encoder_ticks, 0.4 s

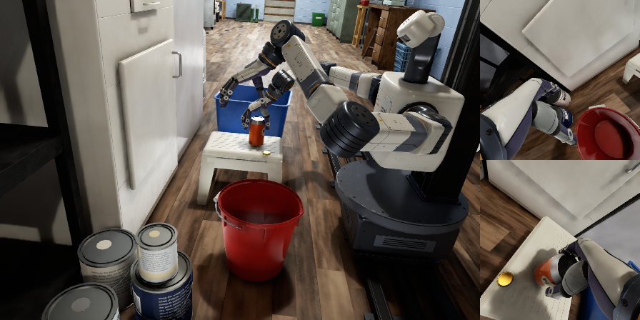R joints 88 58 -88 115 -120 74 -118, 551 -238 356, -7 0 -100, 100 -4 -7, 79, tips 15 1 125, 20 95 127, 4 96 126, -12 98 122, -28 98 106. L joints 103 42 -69 99 73 -97 53, 579 180 582, 0 0 -100, -100 0 0, 96, tips 15 12 123, 21 -106 124, 4 -106 125, -13 -107 122, -28 -104 102. Torso joints 59. Base. Camera 504 1163 890, 7 -89 -45, -99 -11 5
3053,2713,1042,3351,687,2887,708,79,15,1,125,20,95,127,4,96,126,-12,98,122,-28,98,106,3215,2522,1267,3172,2876,944,2648,96,15,12,123,21,-106,124,4,-106,125,-13,-107,122,-28,-104,102,59,0,0,2048

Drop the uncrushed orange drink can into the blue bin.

3054,2713,1042,3351,688,2888,708,79,15,2,124,21,103,125,4,92,125,-12,93,122,-28,100,105,3215,2522,1267,3173,2877,944,2649,96,15,12,123,21,-106,124,4,-106,125,-13,-107,122,-28,-104,102,60,0,0,2048
